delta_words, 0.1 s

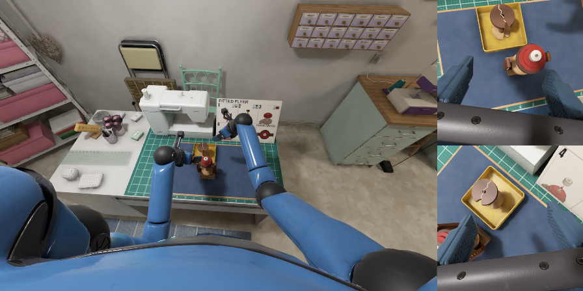R 16 708 558, -40 84 37, 68 1 73, 94. L -138 682 404, 22 83 51, 92 -1 -39, 94. Base. Camera 977, 0 83 56, 100 0 0

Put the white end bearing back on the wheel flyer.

R right 0 L left 40 up 10 near 16 tipnear 1 ccw 4 B500500500
